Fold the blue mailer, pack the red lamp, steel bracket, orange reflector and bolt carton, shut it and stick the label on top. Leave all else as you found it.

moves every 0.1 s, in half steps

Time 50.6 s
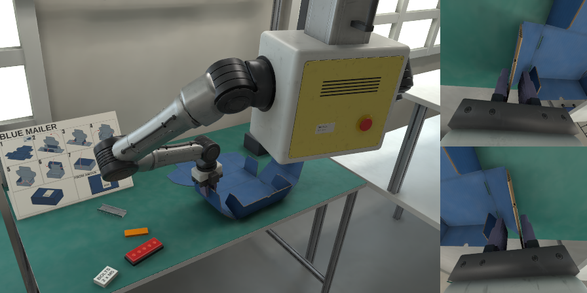C529 R580708598489599492578513561030e655623590 L503708538510599508578487561026e439643481

R504504501 L497504497501500498500
R501502502500500500500 L500500500
hold
hold
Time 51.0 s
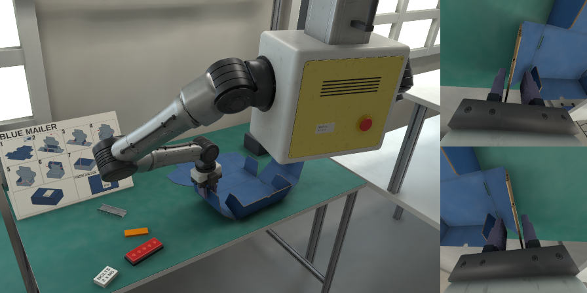C529 R580709598489599492578514561030e656624589 L502708538511599509578486561030e439643480

hold
hold
R502456501501498498500 L496458501499500502500
R502418501503496495496 L492418502495500504500
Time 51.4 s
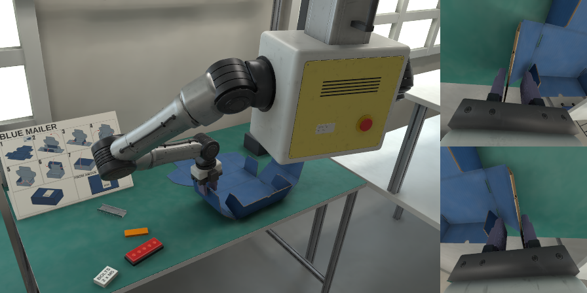C529 R580703598490599492578513561030e657622590 L502703538510599508578487561030e438642480

R498416499505486496500 L484418524493500504500
R488442489505470496490 L477444547490500501504
R478470477506456494500e477480520 L469472570485502498500
R470486471507446496485 L464490588482502497507
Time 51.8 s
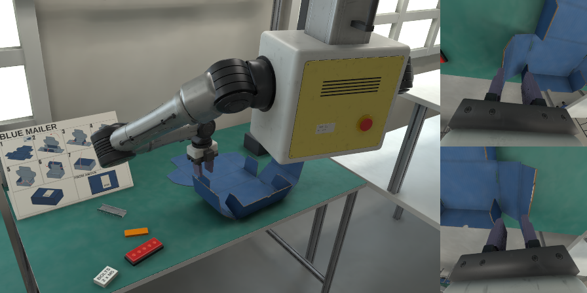C529 R577692595495600495561507579030e656616593 L497693549510600499579493561037e436638488

R466492471507440496500 L463496597482500497500e515488577
R467496468507438496480 L466498594482500497500
R462502466505438496500 L469502585484500496500
R457508463505434496493 L478510572484500495503
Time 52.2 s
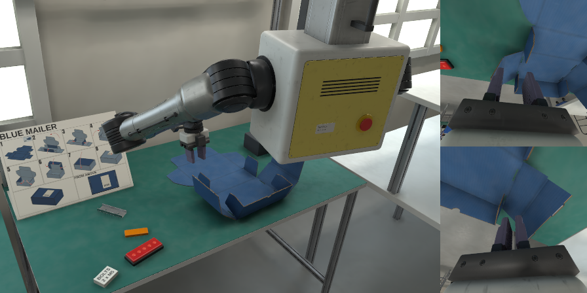C529 R570692588499600499519502598006e647616596 L490693568513598486579498562040e440636504

R451518456504430499500 L490520555486500494500
R446526454502428499500e427508514 L498526542485502492500
R439534450500424500500 L509532529487500491500
R435538451500424500495 L515538521487500491500
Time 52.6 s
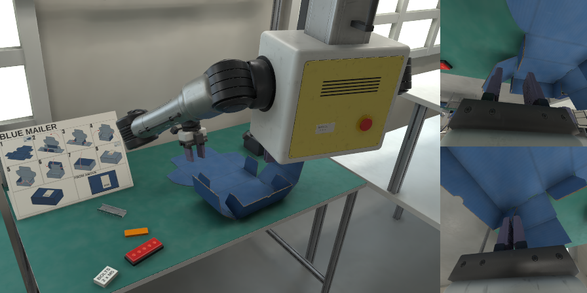C529 R557698578500600500465500594001e632618599 L490698577519595475579500562040e448638514

R440552454500436500500 L516542510487500491500
R447564458500452500500 L518544503489500491500
R458580465500474500500 L516544499491500492500
R467584473 L515542495494500494500
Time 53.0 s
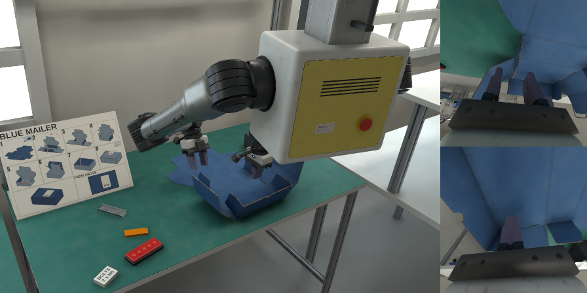C529 R547713570501600500439501579000e615626596 L493708577525591468579500561040e455642518

R483556484501498502500 L510526497497500497500
R494520495
L501500502
hold
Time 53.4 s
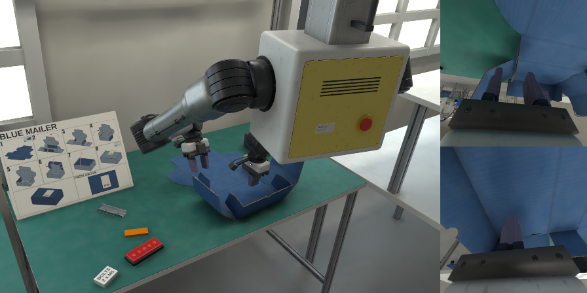C529 R546718569500600500438500579000e612631593 L494710577526591467579500561040e457643519

hold
hold
hold
L498500501
R500498500
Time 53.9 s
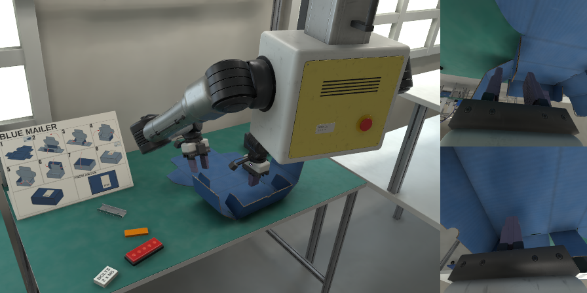C529 R546718569500600500438500579000e612631593 L494710577526591467579500561040e457643519

hold
hold
hold
R501528502 L504516499500500500495
R499554502e485522484 L508534498
